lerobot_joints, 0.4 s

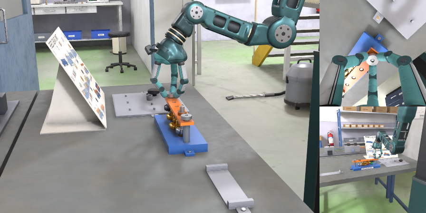R joints 18 9 102 6 -72 171, 481 -115 97, 1 0 -100, -99 15 -1, 22, tips 0 -20 152, 16 9 151, -17 10 152. Torso joints 839. Camera 1050 1047 429, -40 -87 -28, -91 42 -2
{"j1.pos": 17.6, "j2.pos": 9.4, "j3.pos": 102.5, "j4.pos": 6.2, "j5.pos": -71.9, "j6.pos": 170.9, "grip.pos": 15, "thumb_x.pos": 0.0, "thumb_y.pos": -19.8, "thumb_z.pos": 151.8, "index_x.pos": 16.4, "index_y.pos": 9.5, "index_z.pos": 151.0, "middle_x.pos": -16.6, "middle_y.pos": 9.6, "middle_z.pos": 151.5, "t1.pos": 839.0}

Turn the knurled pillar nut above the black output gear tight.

{"j1.pos": 21.0, "j2.pos": 10.8, "j3.pos": 100.9, "j4.pos": 18.9, "j5.pos": -76.4, "j6.pos": 151.7, "grip.pos": 17, "thumb_x.pos": 0.0, "thumb_y.pos": -21.2, "thumb_z.pos": 151.8, "index_x.pos": 17.5, "index_y.pos": 10.0, "index_z.pos": 151.0, "middle_x.pos": -17.7, "middle_y.pos": 9.6, "middle_z.pos": 151.5, "t1.pos": 839.1}
